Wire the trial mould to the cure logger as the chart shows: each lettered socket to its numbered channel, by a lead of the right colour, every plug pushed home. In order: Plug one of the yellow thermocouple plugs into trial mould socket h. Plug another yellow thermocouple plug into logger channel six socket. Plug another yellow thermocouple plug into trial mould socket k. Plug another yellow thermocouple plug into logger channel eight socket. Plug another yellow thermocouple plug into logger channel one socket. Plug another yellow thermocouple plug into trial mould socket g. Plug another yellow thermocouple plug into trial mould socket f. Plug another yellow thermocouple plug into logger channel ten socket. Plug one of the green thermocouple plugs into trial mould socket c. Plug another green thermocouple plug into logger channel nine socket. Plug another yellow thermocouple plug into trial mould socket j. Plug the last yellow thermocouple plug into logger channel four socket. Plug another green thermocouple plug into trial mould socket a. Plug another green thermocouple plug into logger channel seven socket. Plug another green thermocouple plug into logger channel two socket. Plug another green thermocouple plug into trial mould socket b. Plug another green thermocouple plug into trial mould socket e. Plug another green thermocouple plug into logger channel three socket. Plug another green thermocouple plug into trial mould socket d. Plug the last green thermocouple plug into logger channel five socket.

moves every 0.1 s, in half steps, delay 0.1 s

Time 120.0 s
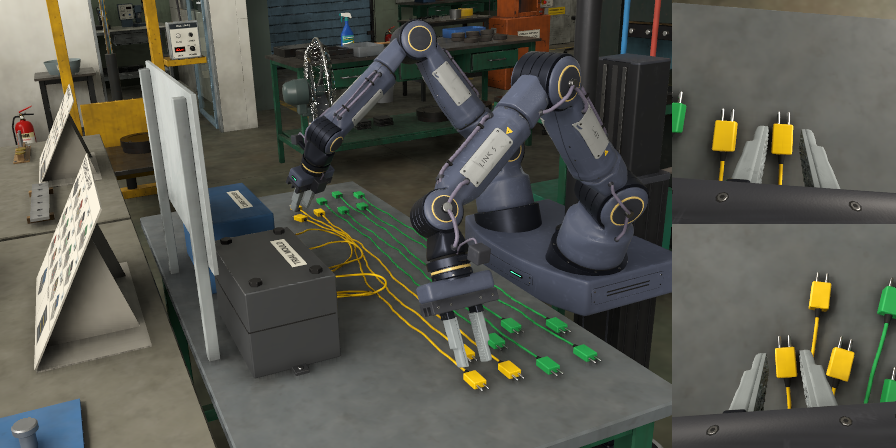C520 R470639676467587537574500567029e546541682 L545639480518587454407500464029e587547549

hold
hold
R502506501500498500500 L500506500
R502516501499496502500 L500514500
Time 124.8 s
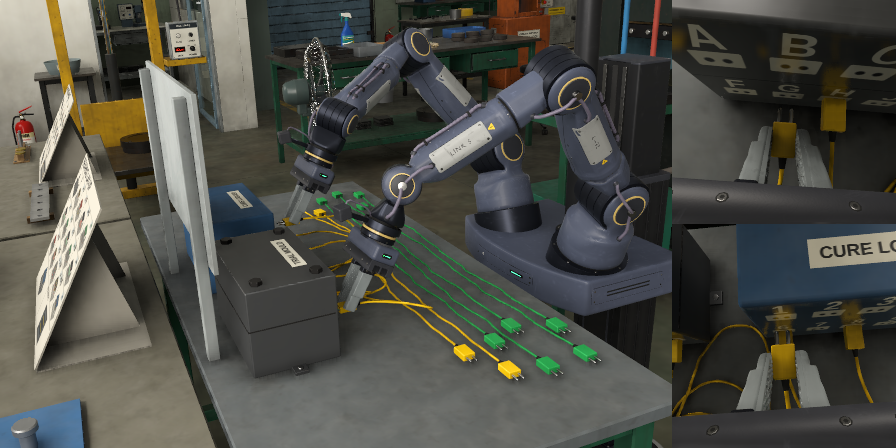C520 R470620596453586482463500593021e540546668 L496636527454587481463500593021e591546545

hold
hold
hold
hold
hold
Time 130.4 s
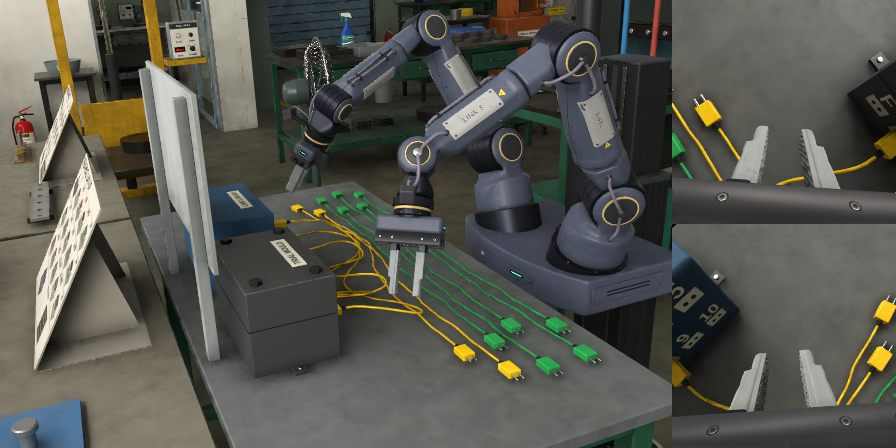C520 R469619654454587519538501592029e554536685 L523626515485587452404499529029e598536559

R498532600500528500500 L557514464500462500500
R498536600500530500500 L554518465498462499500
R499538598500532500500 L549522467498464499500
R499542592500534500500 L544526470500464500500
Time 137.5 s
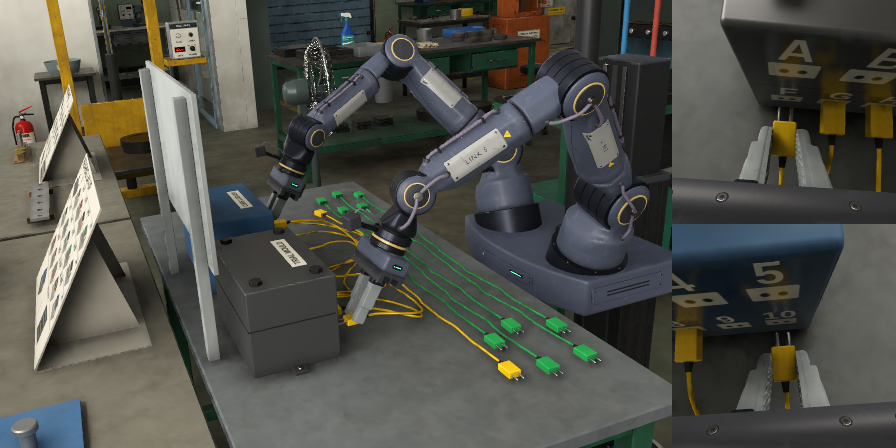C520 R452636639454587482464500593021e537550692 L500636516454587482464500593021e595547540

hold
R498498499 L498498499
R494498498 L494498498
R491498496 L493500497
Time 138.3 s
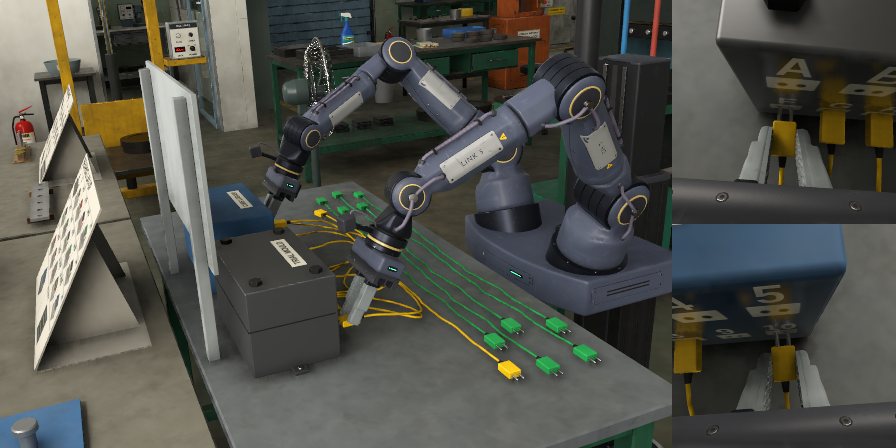C520 R449636638454587482464500593021e534553690 L497636515454587482464500593021e593549539

hold
hold
R491498496 L491498496
R483498494 L483498494
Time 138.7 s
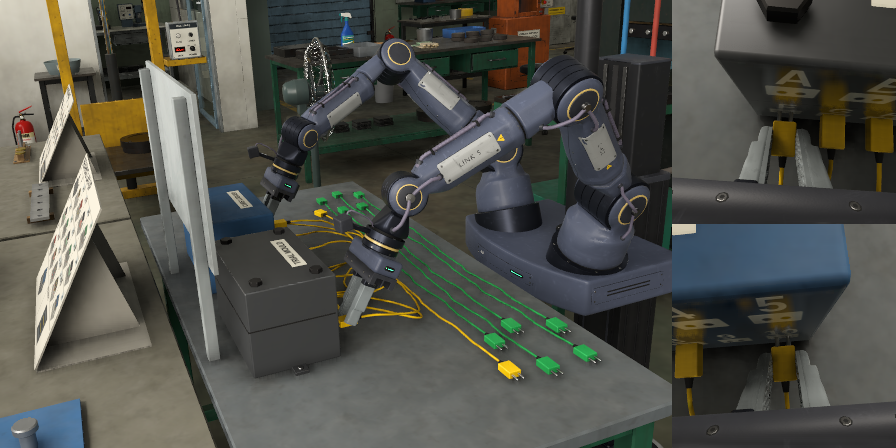C520 R449636637454587482464500593021e534553690 L497636515454587482464500593021e592549539

R479498492 L479498492
R478498491 L478498491
R479498492
R489498496
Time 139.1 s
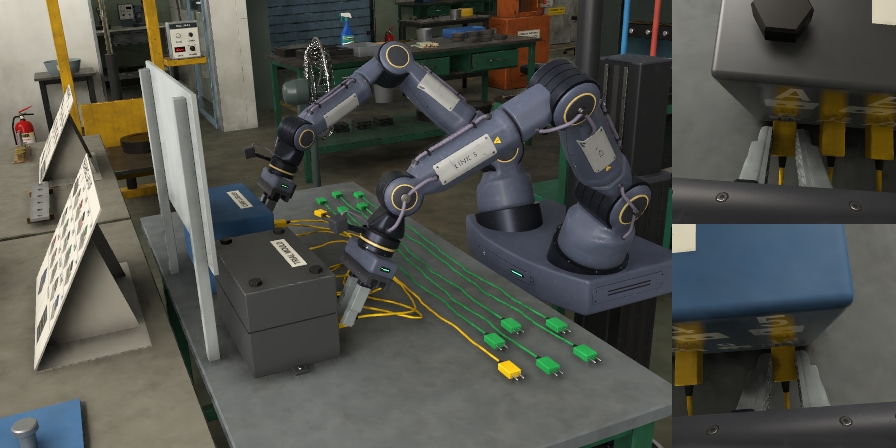C520 R447636637455588482464500593021e532555689 L495636514455588483464500593021e590551538

R496498499 L496498499
R504498501 L504498501
R506498502499500504500 L506498502
hold
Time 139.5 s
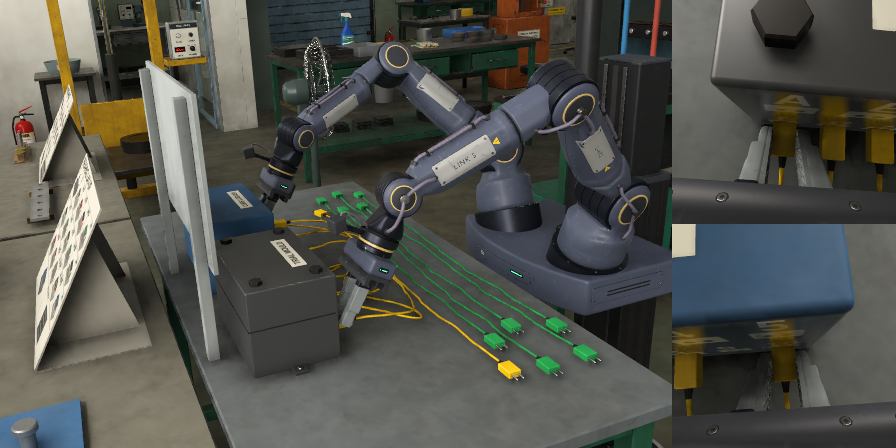C520 R447636637454587482464500593021e533554689 L495636514454587482464500593021e591550539

hold
hold
hold
R504498501500500500510 L504498501500500500510
R504498501500500500508 L504498501500500500508
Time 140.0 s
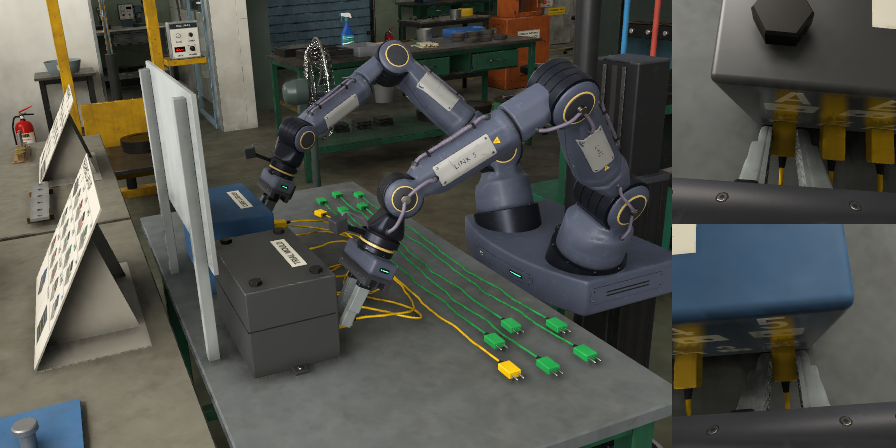C520 R447636637453587482463500593021e533554689 L495636514453587482464500593021e591550539

hold
hold
hold
hold
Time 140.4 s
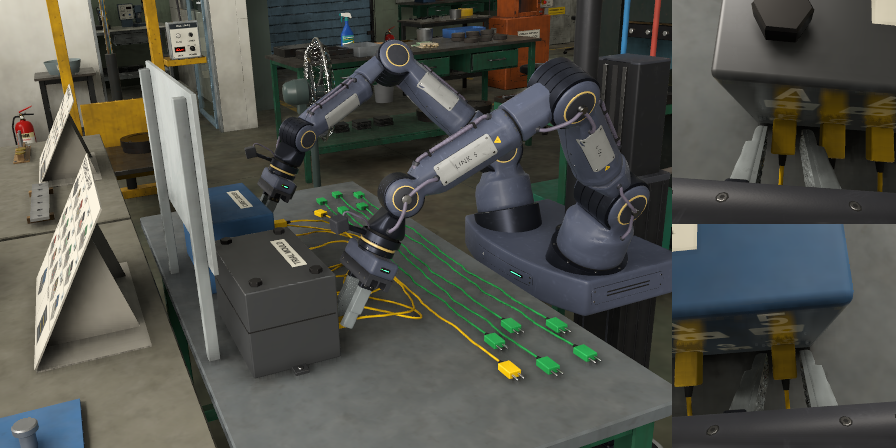C520 R447636637453587482463500593029e533553689 L495636515454587482464500593029e591550539

R506494502 L507496503
R514484508500504500500 L521490508500498500500
R523478513500514500500 L532484510500488500500
R526476516500524500500 L540484509500478500500
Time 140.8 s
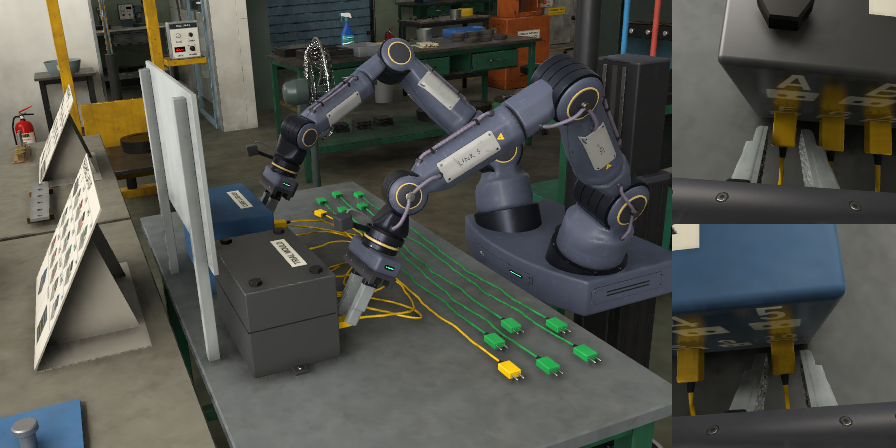C520 R450634638453587484468500595029e536551690 L499634516454587480460500592029e594547541

R526478521500532500500 L540484509500470500500e512474530
R526478527500536500500 L542486507500464500500
R528480534500538500500 L547486505500462500500
R530482539500538500500 L551484502500462500500
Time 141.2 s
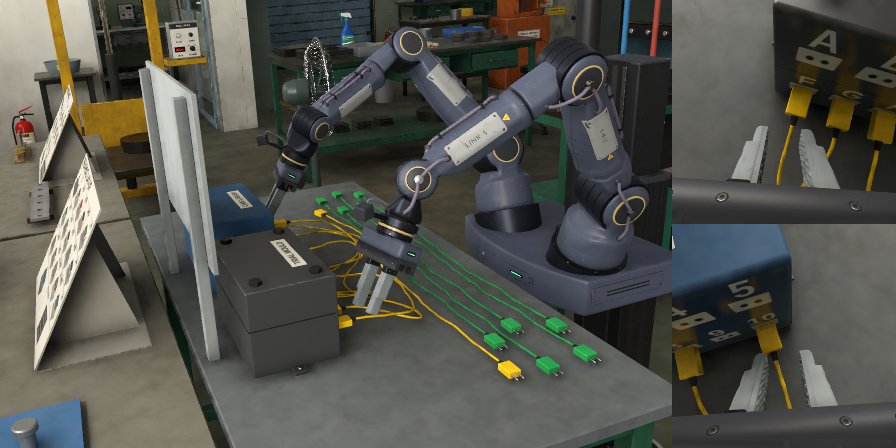C520 R454630642450587494488500599029e541546687 L506632517459587471442500582029e596542546

R532484546500538500500 L553486501500462500500
R534486551500538500500 L556488500498462499500
R534488558502538501500 L556490498498462499500
R535490565502538501500 L562490496500462500500
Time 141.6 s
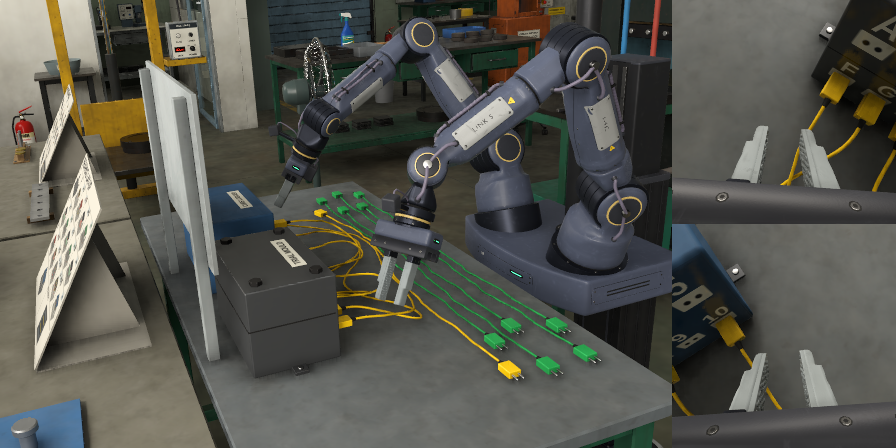C520 R461627654451586510520500598029e549539686 L519629517470586460420500560029e601536555

R536492574500538500500 L565492493501462498500
R537496578501536498500 L566496491501464498500
R536500584501538498500 L566498489500462500500
R538504585500538500500 L567500487500462500500
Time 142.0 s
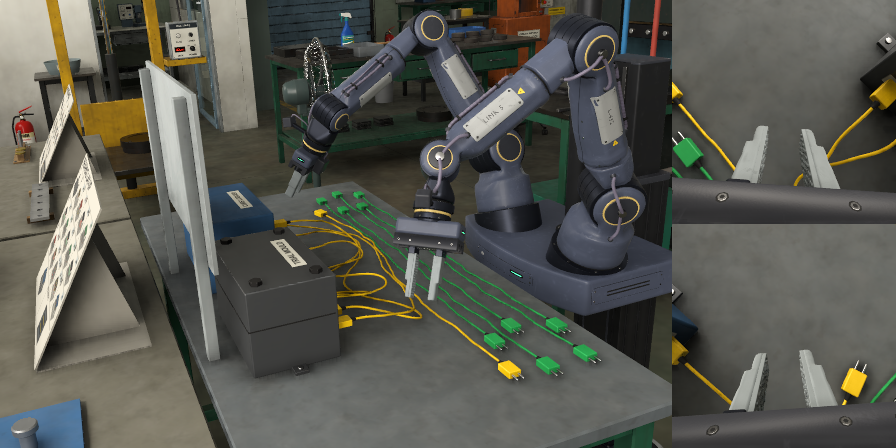C520 R469626670456587523546500589029e555536689 L532628515482587453407500536029e606533558

R538506587500538500500 L567502487500462500500
R536510586500538500500 L563506486500464500500
R534514586500538500500e508500518 L561510487500464500500
R532518585500538500500 L559512486501462498500
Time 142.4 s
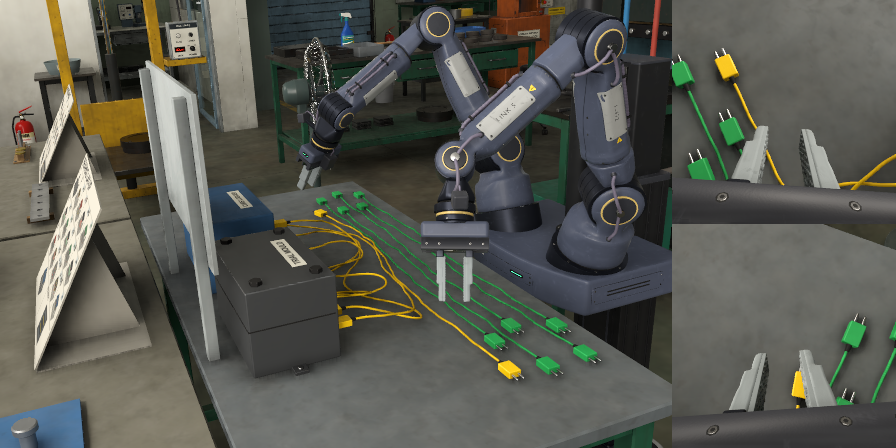C520 R476628689463587534569501572029e559535693 L546630512495587450400500509029e609532559

R530522580500538500500 L554516486500462500500
R527526570500538500500 L550522487500464500500
R524530556501536498500 L542526490500464500500
R518532543501534498500 L533528493500466500500
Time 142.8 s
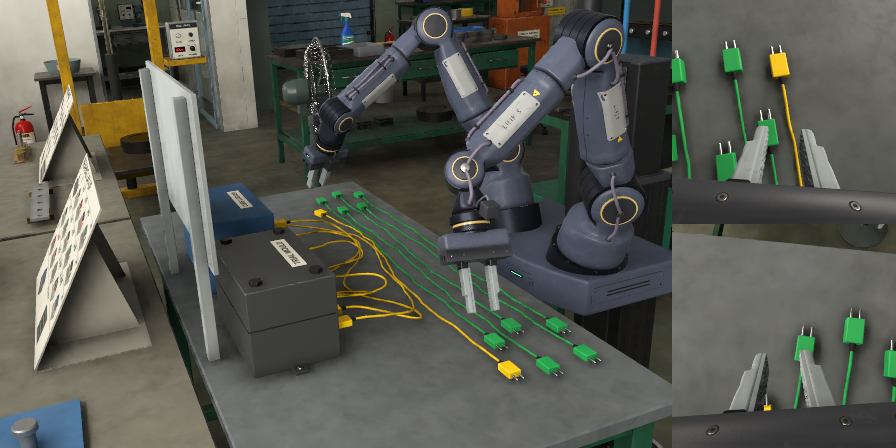C520 R482634704474587542586500551029e557536694 L556634509508587451402499482029e606532559

R514530531502530501500 L523528496501470498500
R509524516502524501500 L514524497500476500500
R506514507500516500500 L507516498500484500500
hold
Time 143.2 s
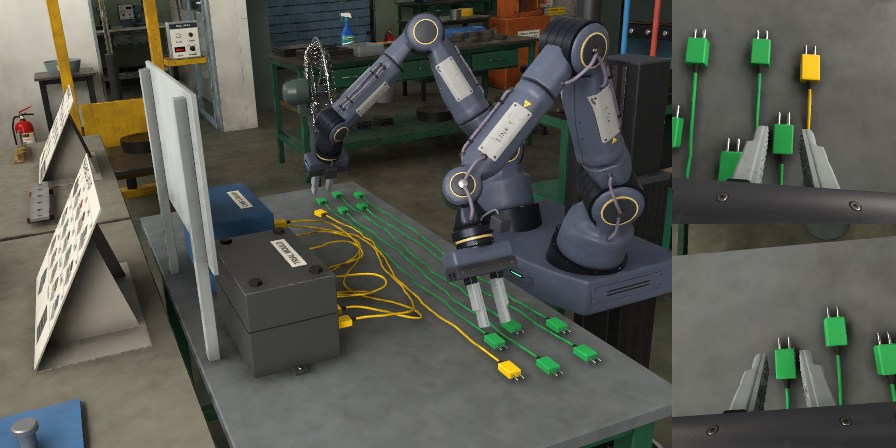C520 R483639708482586547593500536029e553538692 L559639509517587453406500465029e601534560

hold
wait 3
R503500499
hold
L502500501
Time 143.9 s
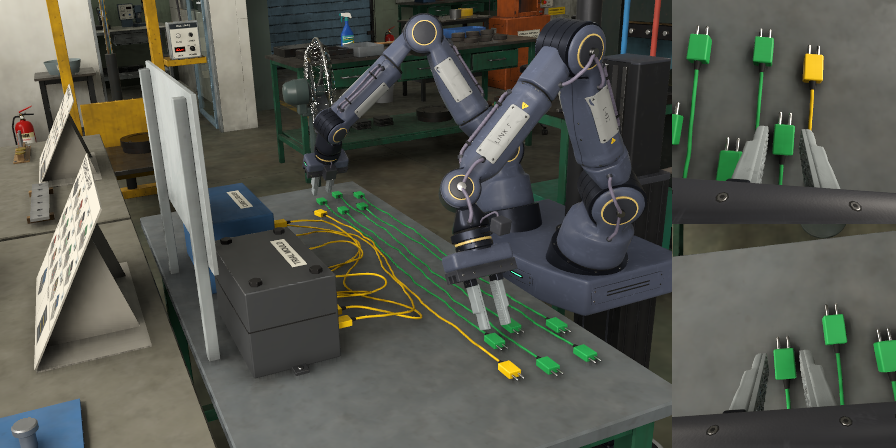C520 R483640708483587547594500534029e553538692 L559639509518587454407500464029e600535560

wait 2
R501504498 L502506501
R501512498500498500500 L502514501
R501520498 L501520498
R502522501 L503522499
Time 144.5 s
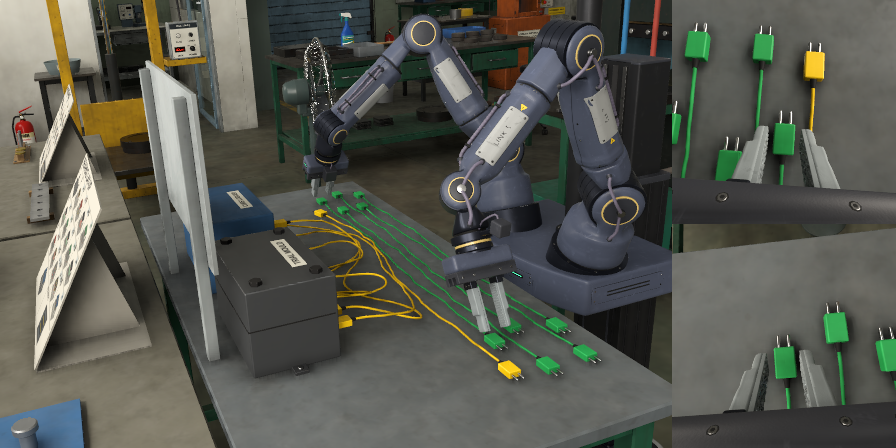C520 R483641708483587547594500535029e552539692 L559641509518587453406500465029e599535560

R504520501 L502520501
R502514501 L502514501
R502506501 L503508499
hold
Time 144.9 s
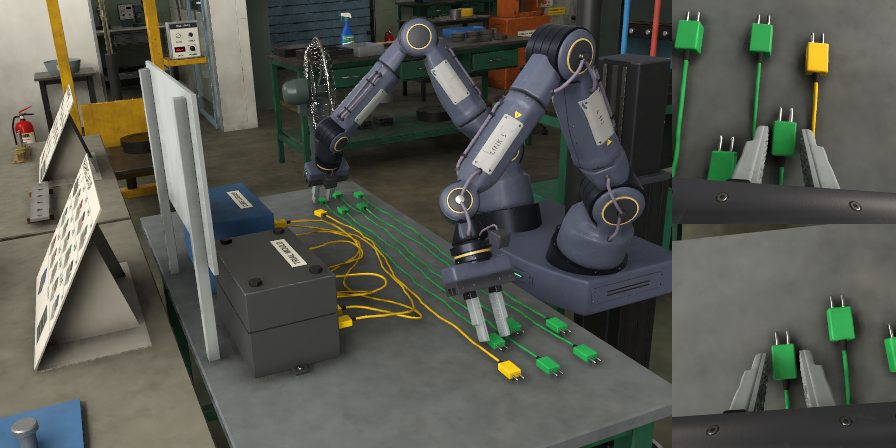C520 R483645708483587547594500535029e549540691 L558645509518587453407500465029e596537560

R502498501
L502498501
R502498501500500500471 L502498501500500500471
hold
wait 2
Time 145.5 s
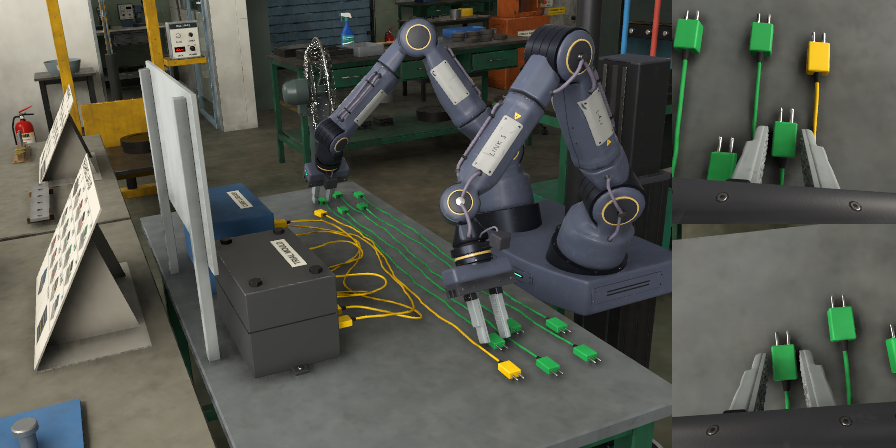C520 R483646708483587547594500535029e549540691 L559646509518587453407500464029e595537560

hold
hold
R501496498 L500496500
R499482497499496502500 L498484499499504502500
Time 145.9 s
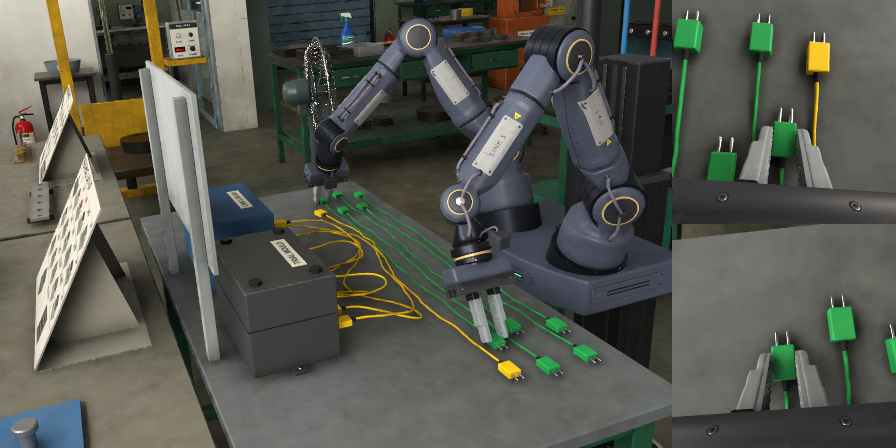C520 R483646708483587547594500535021e549540691 L559645509518587453407500464021e595537560

R495468496499492502500 L496468500499508502500
R490456492500482500500 L490456498500518500500
R483452483500472500500 L477450498500528500500
R475452471500464500500 L466448500500534500500
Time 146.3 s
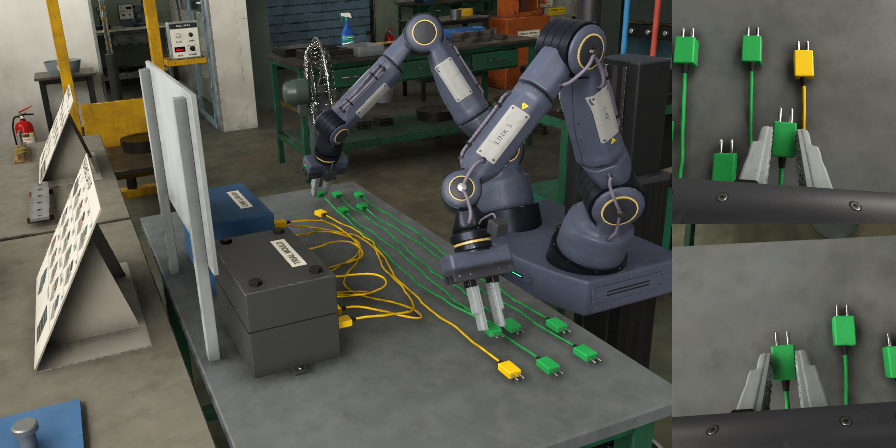C520 R481637706476587544588500547021e554537693 L556637508511587452403500477021e602534560

R470456461500462500500 L457450505500536500500
R469460447500462500500 L449450511498536499500
R470464437500462500500 L442452517498538499500
R471470425499462502500 L435456525500538500500
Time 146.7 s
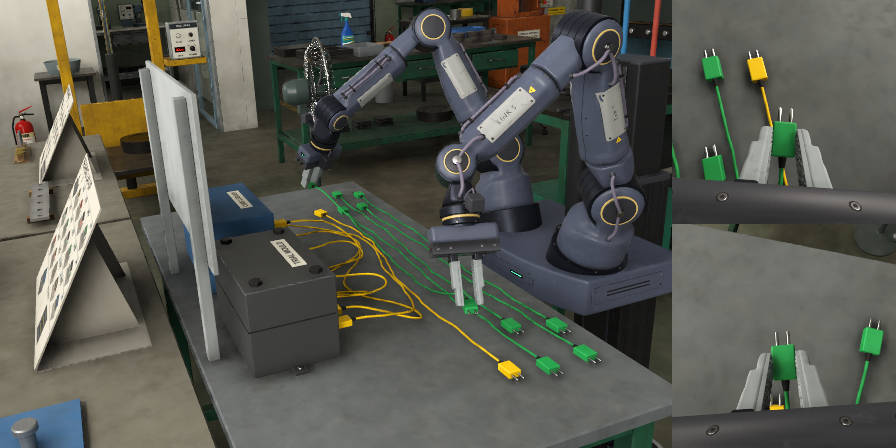C520 R474629695465587536572500570021e558536693 L545627510498586450400500504021e608532559

R474476417499464502500 L433460530502536501500
R477482410500462500500 L429464535500538500500
R479488404500462500500 L427466541499538502500
R483494399500462500500 L427472545499538502500
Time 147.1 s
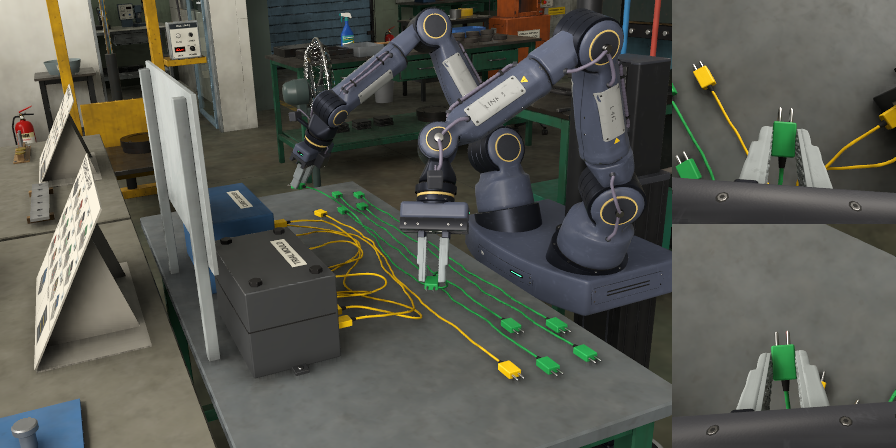C520 R469625679458587526553500585021e557536692 L531620516487587452404501528021e607532560

R485498400499462502500 L429476546500536500500
R487504399499462502500 L431480547500538500500
R488508401500462500500e470514482 L432484549502538501500
R489510406500462500500e467518485 L435490546501538503500
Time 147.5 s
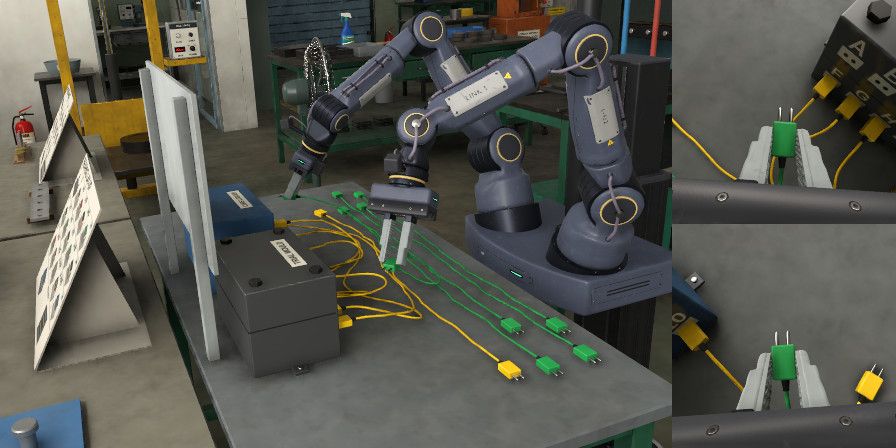C520 R465626657452586514527500596021e553537687 L516615526474587457415501553021e603533560

R489512417500462500500 L441496542499536502500
R491516424500462500500 L448498536500538500500
R490516432497462501500 L452500531500538500500
R490518443497462501500 L457506524500538500500
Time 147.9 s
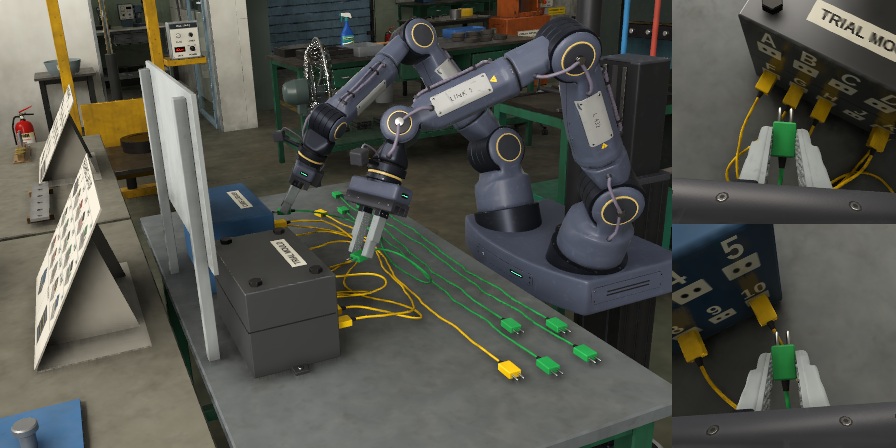C520 R463629640450587500499500600021e546541684 L503614535463587466433501574021e599535560

R487518455500462500500 L462510520502536501500
R488516465500464500500 L468510511502536501500
R487516473499468502500 L474512505499532502500
R485514484499476502500 L478512500499524502500
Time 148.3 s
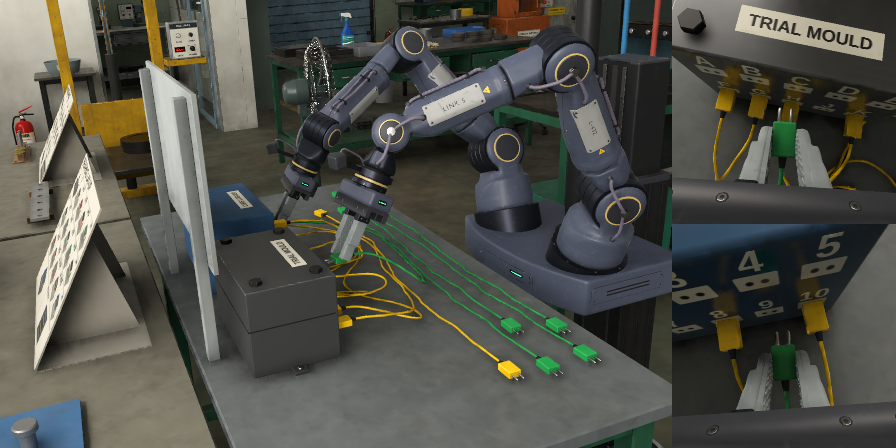C520 R459634630452586485470500595021e540546685 L494617538455587478457500590021e595539554

R485516488500486500500 L482514497500514500500
R491508495500494500500 L490508498502506501500
R499502497 L498502499
hold
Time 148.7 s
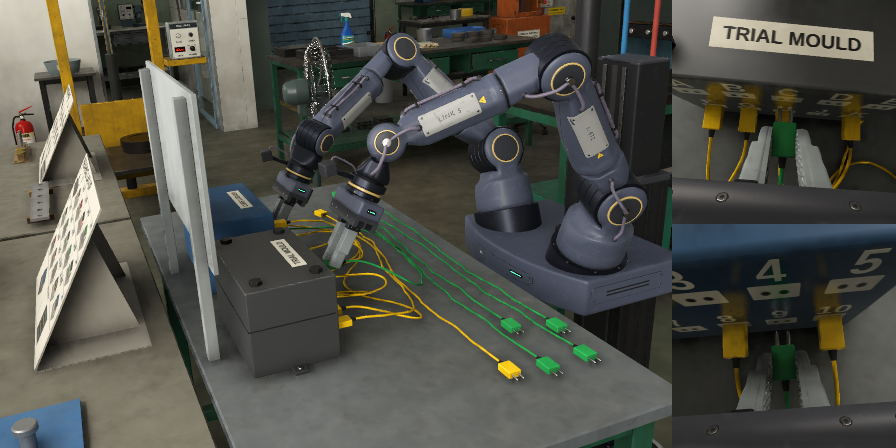C520 R457636628453586482464500593021e537549685 L491619538453587482464500593021e593541552

hold
R497498501501498498500 L498498499498500499500
R494498500 L494496498
R491498496 L493496497498502499500
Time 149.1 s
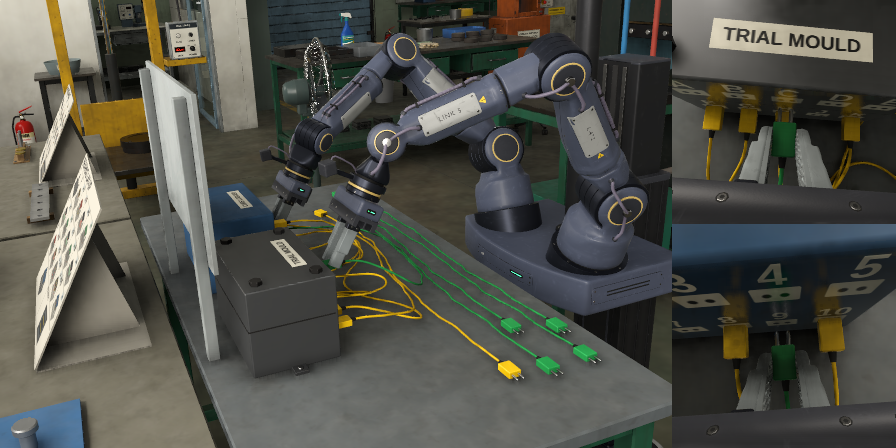C520 R456636628454587482463500593021e536550685 L491619538454587481464501593021e592541552

R489498494 L491498496
R489498494 L489498496500500500500
R489498496 L489498496
R493498497
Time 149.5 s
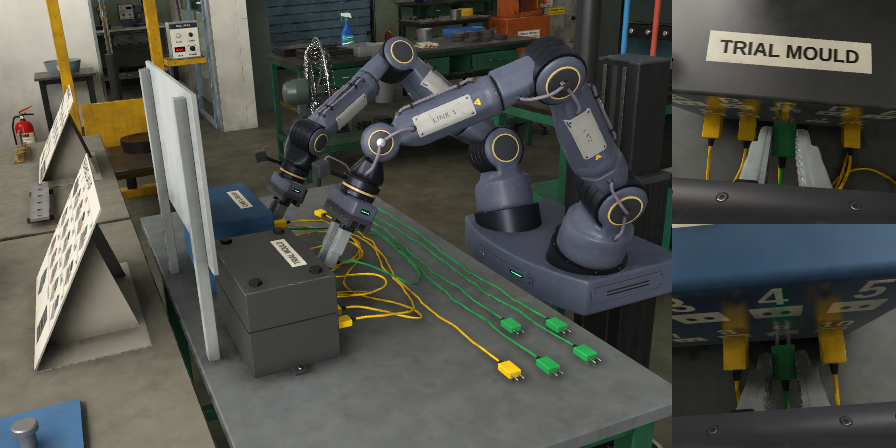C520 R454636627454587482463500593021e535551685 L489619537454587481464501593021e590542552

L496498499
hold
hold
R491498496 L491498496
R483498494 L483498494
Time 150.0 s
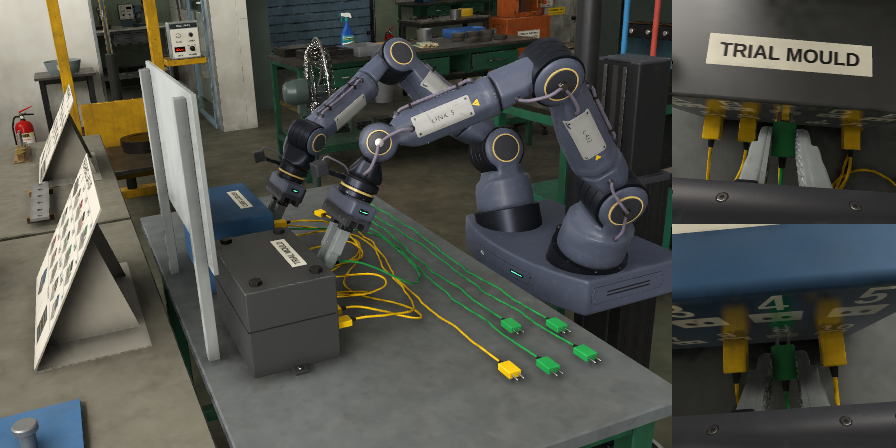C520 R453636627455587482463500593021e534552684 L488619537455587481464501593021e589543552

R479498492 L479498492
R478498491 L478500491
hold
hold
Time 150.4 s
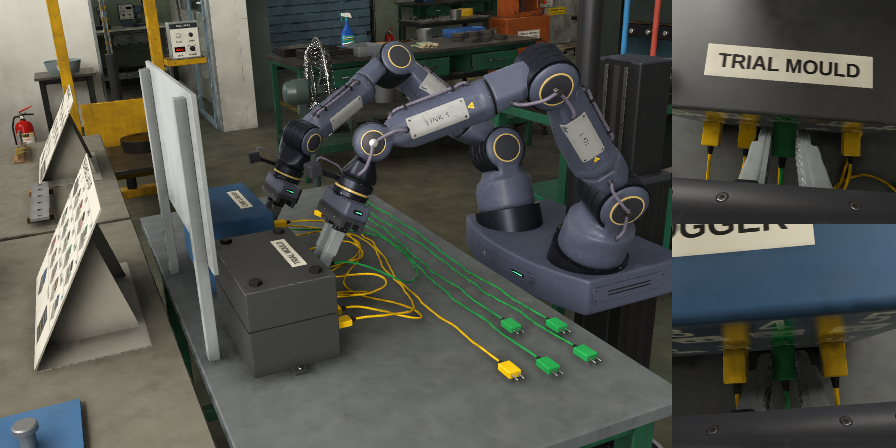C520 R451636626455588482463500593021e532554683 L486619536455588482464501593021e587545552

R494498498 L496498499
R502498501 L504498501
R504498501 L506498502
R504498501
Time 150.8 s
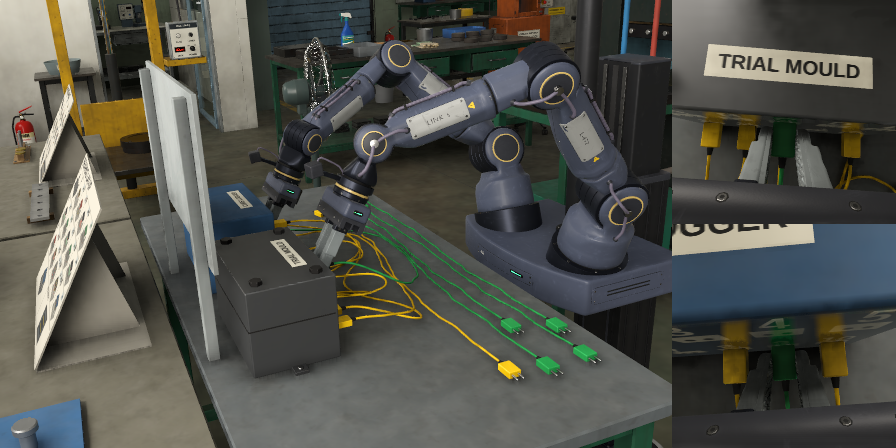C520 R451636626454587482463500593021e533553683 L486619536454587481464501593021e588544552

L504498501
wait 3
R504496501
R506496502
hold
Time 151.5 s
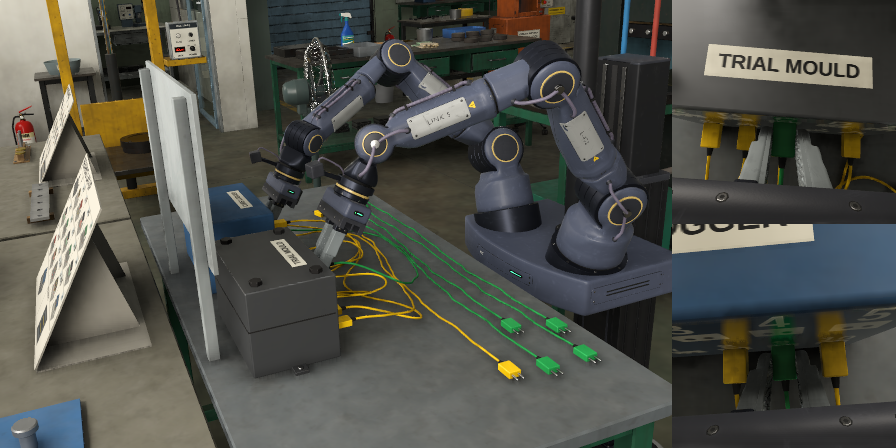C520 R451636626454587482463500593021e533552683 L486619536454587481464501593021e588544552

hold
R506496502500500500510 L504498501500500500510
R506496502500500500508 L504498501500500500508
hold
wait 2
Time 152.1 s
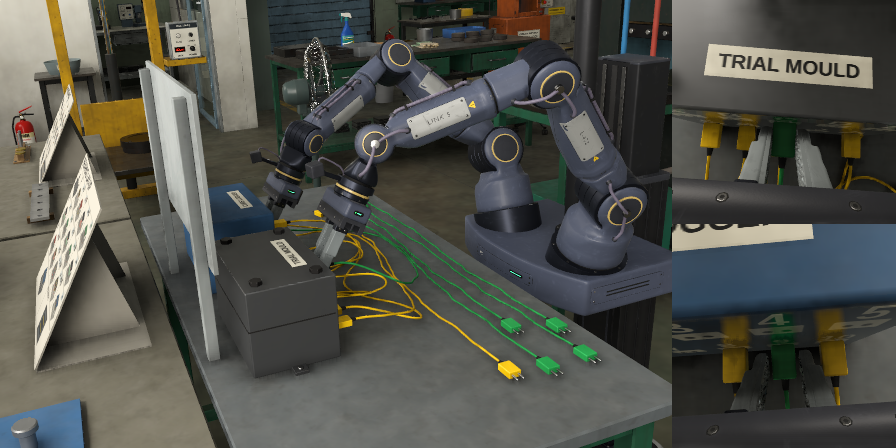C520 R452636626454587482463500593031e533552684 L486619536454587481464501593029e588544552

hold
R506496502 L510492502
R515488506500502500500 L525480507
R522480510500510500500 L540470507500496500500
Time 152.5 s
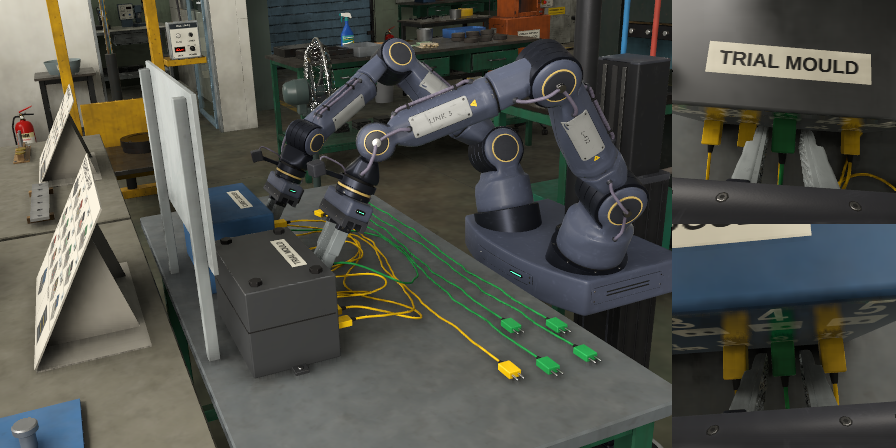C520 R452635627454587482463500593029e534552684 L488618536454587481464501593029e589543552

R523478513500518500500 L552470498500486500500
R523478517500526500500 L554478488500476500500
R526480523500530500500 L549486482500468500500e526482510
R528478528500532500500 L550492476500462500500
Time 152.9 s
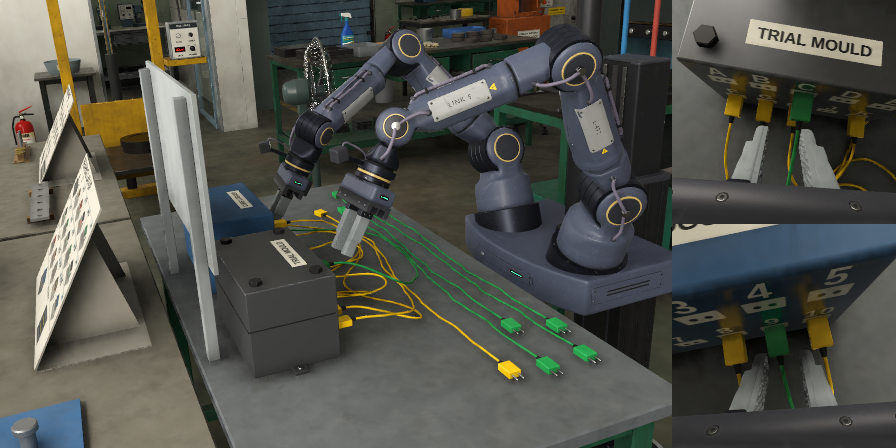C520 R458630630451587490480500598029e540545682 L499613535457587474450501587029e599537555

R528480532500532500500 L552496470500460500500
R529484537502532501500 L556500466500462500500
R529486543502534501500 L560504461500462500500
R531486548500534500500e524484509 L565508454500460500500
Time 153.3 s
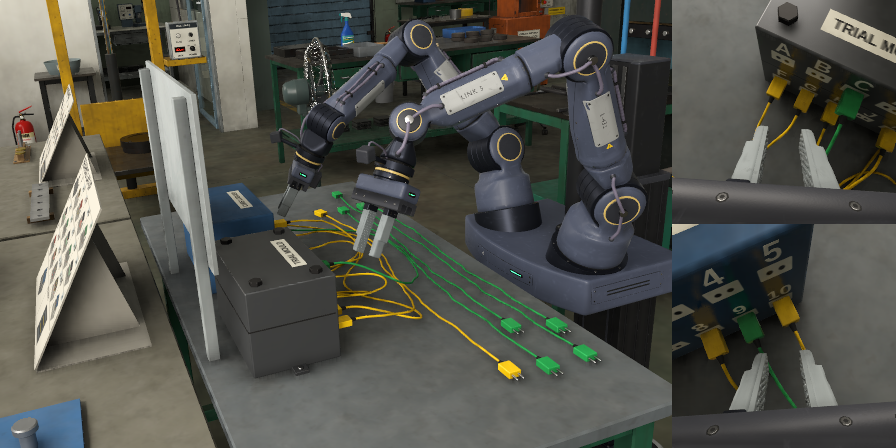C520 R463627638450586502504500600029e547540682 L510613528466587464427500569029e603534557

R533490553500532500500 L568510451500460500500
R533492560500532500500 L572514446500462500500
R532496561500534500500 L574520440500462500500
R531500565501532498500 L574524440498462499500
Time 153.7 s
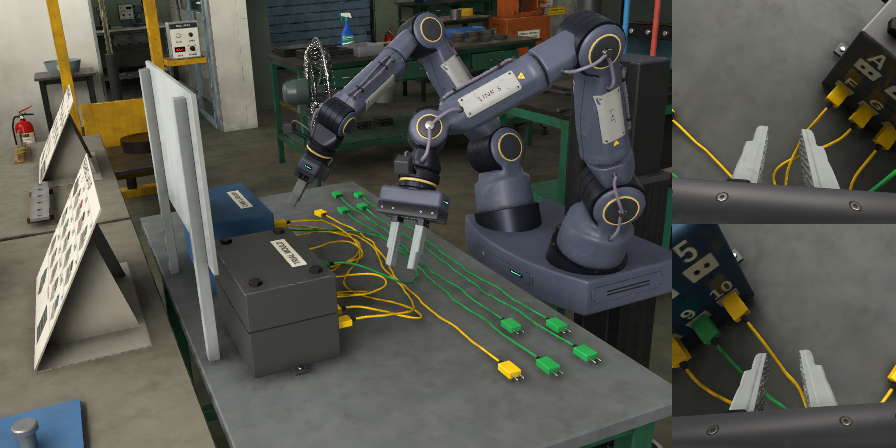C520 R469625648451586512525500597029e551538684 L523615518475587456413500549029e607533557

R531504570501532498500 L577526437498460499500
R530506573500534500500 L575528437500460500500
R531510572500534500500 L574532436500460500500
R529514569500532500500 L573536438500460500500
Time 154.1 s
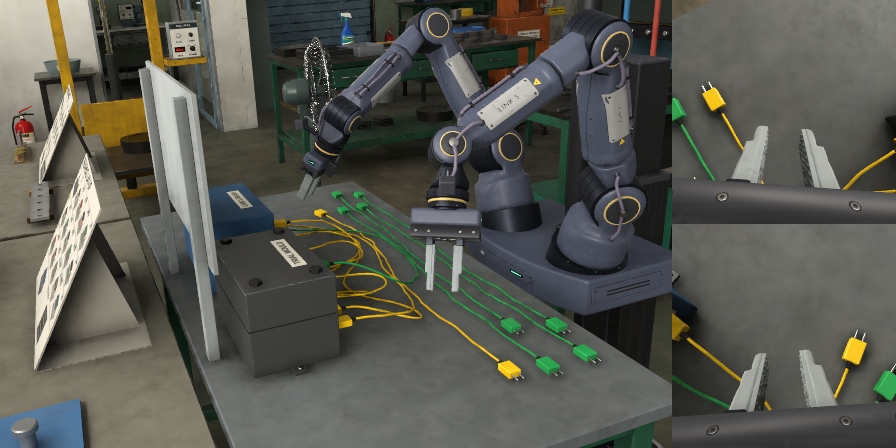C520 R476627665457587525550500587029e557535688 L540623503491586450402500518029e609532555

R526520566500532500500 L570538441500462500500
R525524563500532500500 L562538444500462500500
R522526555502532501500 L555538452500462500500
R518530548503532499500 L547540460500462500500
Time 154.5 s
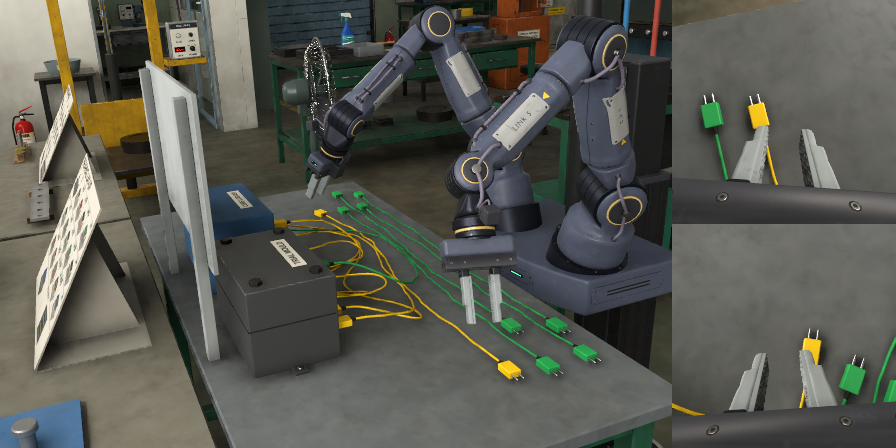C520 R481631677463587533567501575029e558534689 L552630492503587450400500493029e607534554

R514532535500530500500 L537540471500462500500
R510528523500526500500 L526534482500468500500
R507522511500520500500 L516524491500476500500
R505514504500512500500 L510514497500484500500
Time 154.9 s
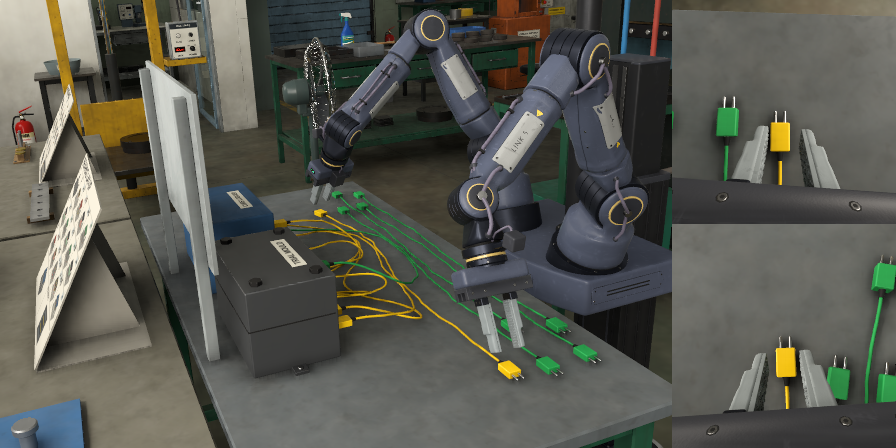C520 R483638683470587540581500559029e554536687 L559638486516587453405500468029e600538551

R504506501 L504506501
hold
hold
L500498500
hold
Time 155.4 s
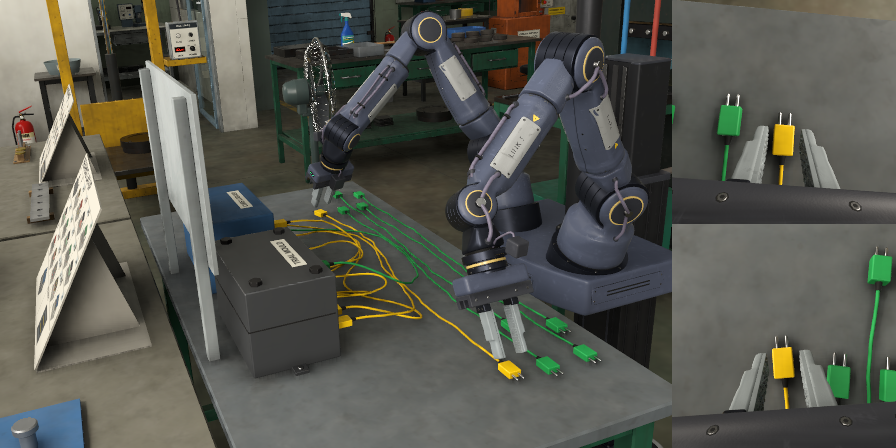C520 R483639683472587541582500557029e553537686 L560639486518587453407500464029e597539551

hold
R498500499
hold
hold
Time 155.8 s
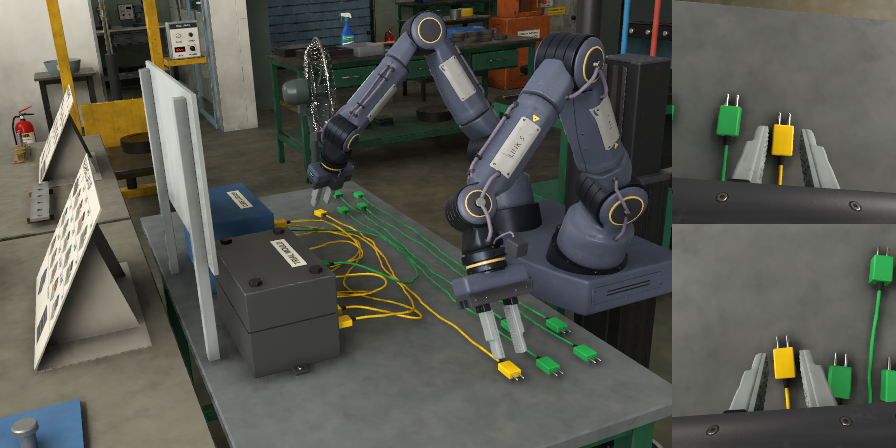C520 R483639683472587541582500557029e552537686 L559639486518587453407500464029e597539551

hold
R504506501500498500500 L502506501
R504514501 L503514503
R502520501 L504520501
R502522501 L502522501
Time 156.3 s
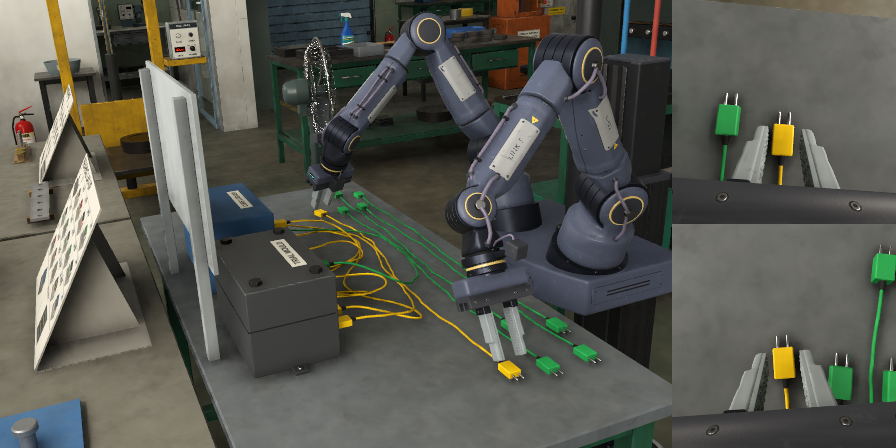C520 R483641683471587541582500557029e552537685 L559641486518587453407500464029e596540551

R502520501 L502520501
R502516501 L502516501
L502508501
hold
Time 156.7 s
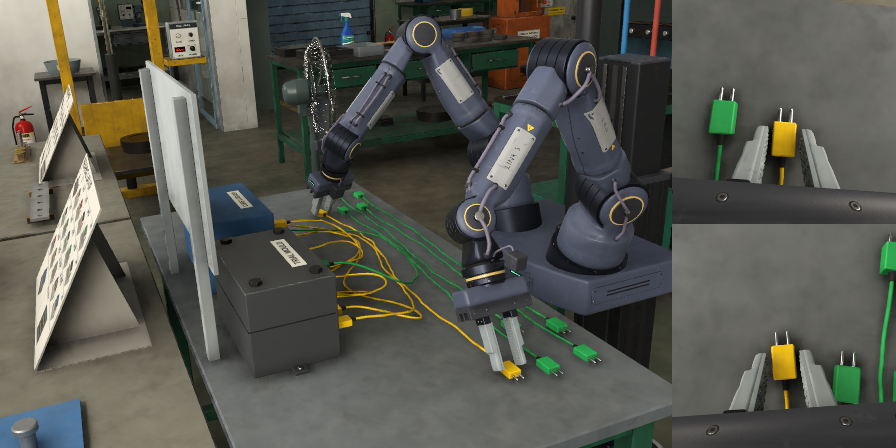C520 R483645683471587541582500557029e549539684 L559645486518587453407500464029e594541550

hold
hold
R502500501500500500471 L502498501500498500471
hold
hold
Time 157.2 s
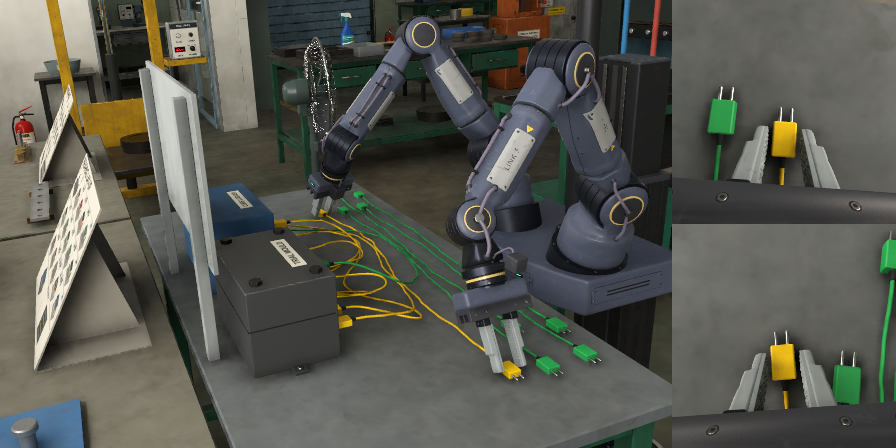C520 R483646683471587541582500557029e549539684 L560646486518587454407500464029e593541550

hold
hold
hold
R500492500 L500490500500502500500
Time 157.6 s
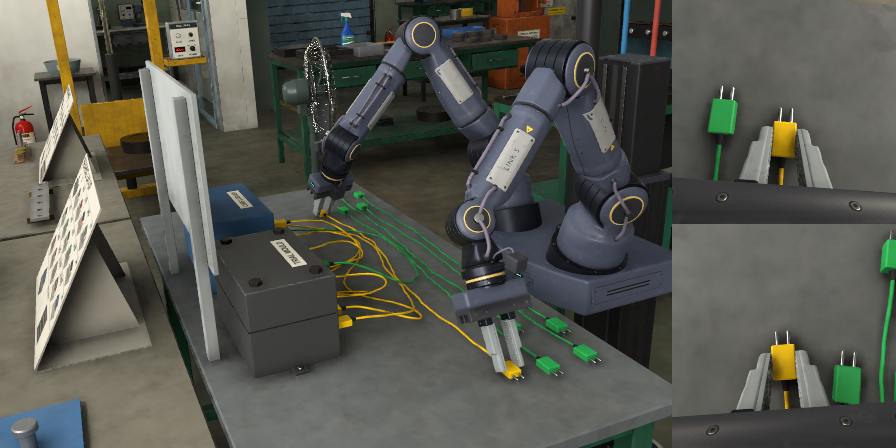C520 R483646683472587541582500557021e549539684 L560646486519587454407500463021e593541550

R500480500500498500500 L497474501500504500500
R498468499500494500500 L493458502499510502500
R495462496500486500500 L486450503499522502500
R488458491499480502500 L477448510500532500500
